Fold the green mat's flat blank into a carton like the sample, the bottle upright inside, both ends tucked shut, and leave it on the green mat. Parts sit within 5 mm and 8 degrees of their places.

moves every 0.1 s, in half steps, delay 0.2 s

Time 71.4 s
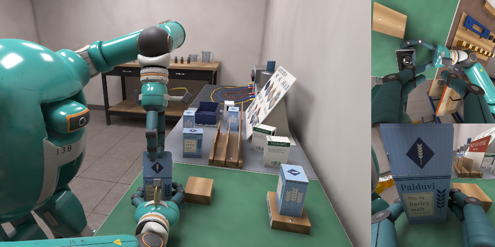C521 R488595376505519598600498495064t500445647i512526650m488526650e424553290 L482563366501593464502464407030t500524646i512477646m488478647e485503463

L500512521504500501500
L501516511
L501518504
L499518502502500501500m500498501
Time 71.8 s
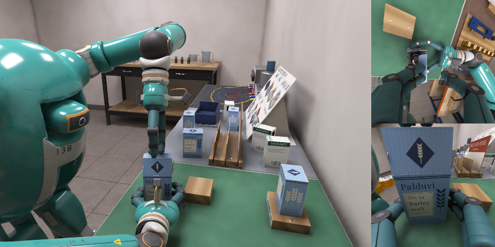C521 R488595376505519598600498496064t500445647i512526650m488526650e424553290 L482565373501593464502464407029t500524646i512477646m488478646e486504469

L500514500504500499500
L514508496513500500500
L536502492525500501500
L556500493527500501500
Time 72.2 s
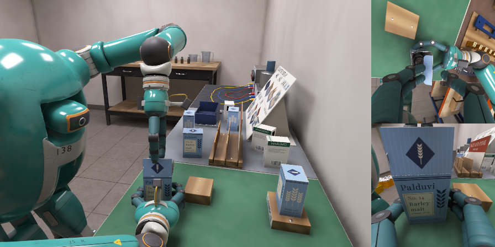C521 R488595376505519598600498496064t500445647i512526650m488526650e424553290 L482568374501594466502466406030t500524646i512477646m488477647e486505468

L568498495518500501500m500501500
L562506495508500500500
L539520495502500499500
L516528494
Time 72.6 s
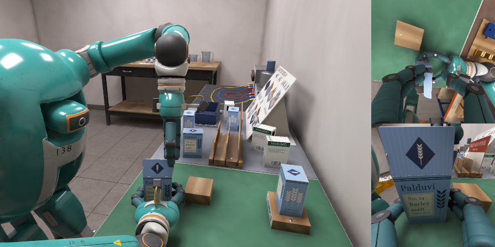C521 R488595375505519598600498496064t500445647i512526650m488526650e424553290 L493569372500598482502482402030t500524646i512477646m488476647e485505458

L497526495
L482522499e499500502
L471514500
L469510499
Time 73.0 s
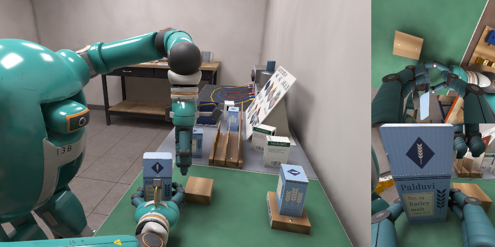C521 R488595375505519598600498496064t500445647i512526650m488526650e424553290 L498573371500599483502483401030t500524646i512477646m488477647e485509455

L471516500
L479516500
L490516499m500499500
L496514499
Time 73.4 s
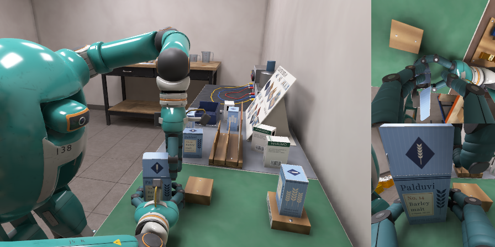C521 R488595376505519598600498496064t500445647i512526650m488526650e424553290 L492576371501599483502483401030t500524646i512477646m488477647e485508456

Lm500498500
L498488501
L495464503
L480450503500500500500i500500501
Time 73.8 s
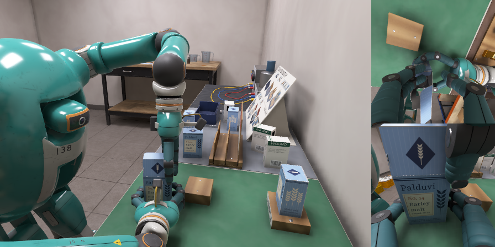C521 R488595375505519598600498495064t500445647i512526650m488526650e424553290 L490579371500599483502483401029t500524646i512477646m488479646e485509455

L455456504
L433470501
L420488497
L424504495
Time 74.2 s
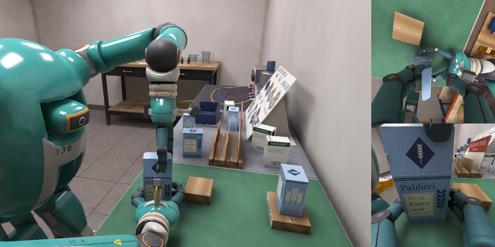C521 R488595375505519598600498496064t500445647i512526650m488526650e424553290 L485571372500599483502483401030t500524646i512477647m488477646e484504457

L445520495
L473528494
L499530496e500508492
L521534500i500497501
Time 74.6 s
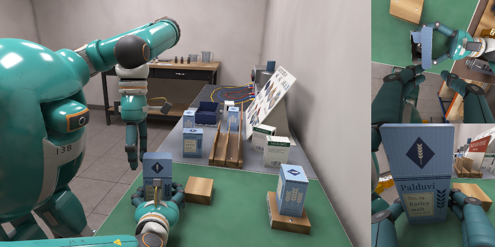C521 R488595375505519598600498496064t500445647i512526650m488526650e424553290 L471570371501599483502483401030t500524646i512477647m488477646e483501454

L535538502i500492504
L531542501i500487506
L517532499i500489504
L506514500i500492503
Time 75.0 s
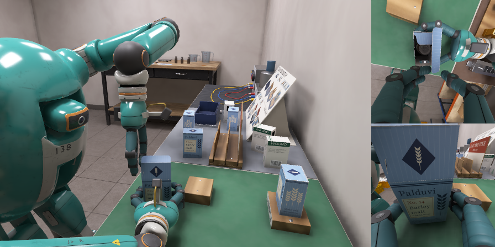C521 R487595375505519598600497496064t500445647i512526650m488526650e424553290 L472575371501599484502484401027t500524646i512484644m488477646e483503454

Li500492503
L503492503496500501500i500493503
L507466506487500500500i500493502
L522456509482500499500
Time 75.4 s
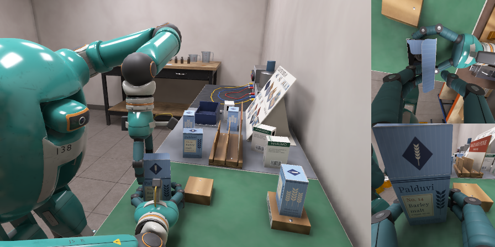C521 R487595376505519598600497496064t500444647i512526650m488526650e424553290 L474579371501599484502484401029t500524646i512478646m488477646e484505454

L545470511475500499500i500502499
L545488511479500500500i500505499
L523496507i500505499
L504498499498500499500i500503499
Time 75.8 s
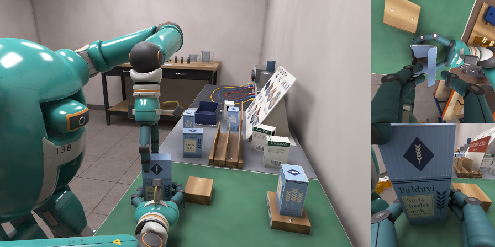C521 R488595375505519598600497495064t500444647i512526650m488526650e424553290 L479572372501596471502471404033t500524646i512472648m488477646e485505463

hold
hold
hold
hold
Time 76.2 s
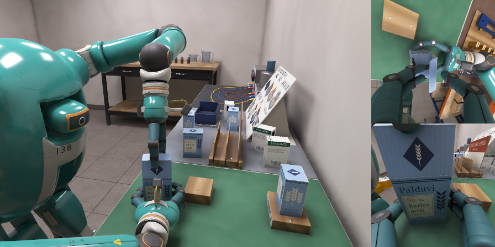C521 R488595375505519598600498495064t500444647i512526650m488526650e424553290 L482571373501594467502467406030t500524646i512477647m488477646e486506467

hold
hold
hold
hold
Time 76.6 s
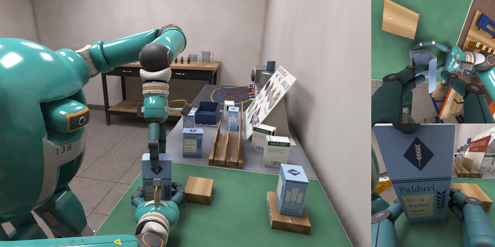C521 R488595375505519598600498496064t500444647i512526650m488526650e424553290 L482571373501594467502467406030t500524646i512477647m488477646e486506467

hold
hold
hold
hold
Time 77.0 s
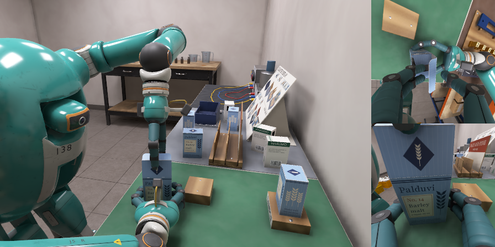C521 R488595375505519598600498496064t500444647i512526650m488526650e424553290 L482571373501594467502467406030t500524646i512477647m488477646e486506467

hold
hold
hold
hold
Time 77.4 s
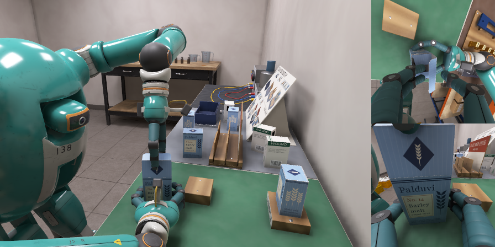C521 R488595375505519598600498496064t500444647i512526650m488526650e424553290 L482571373501594467502467406030t500524646i512477647m488477646e486506467

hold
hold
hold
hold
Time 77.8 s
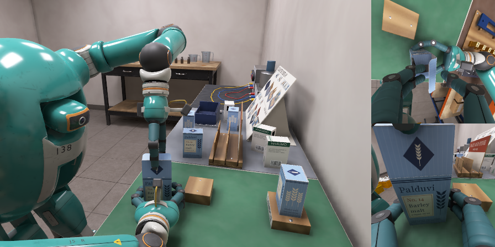C521 R488595375505519598600498496064t500444647i512526650m488526650e424553290 L482571373501594467502467406030t500524646i512477647m488477646e486506467

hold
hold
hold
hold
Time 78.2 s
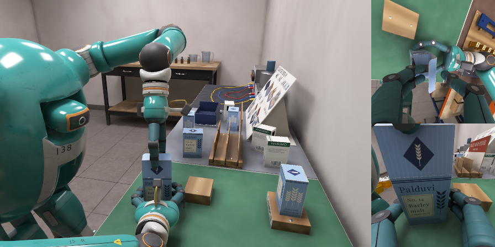C521 R488595375505519598600498496064t500444647i512526650m488526650e424553290 L482571373501594467502467406030t500524646i512477647m488477646e486506467

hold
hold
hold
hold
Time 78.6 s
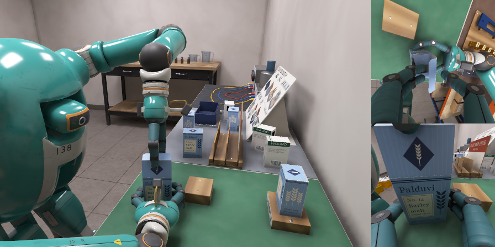C521 R488595375505519598600498496064t500444647i512526650m488526650e424553290 L482571373501594467502467406030t500524646i512477647m488477646e486506467

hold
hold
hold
L500504492506498500500t500494500i500505500m500504500
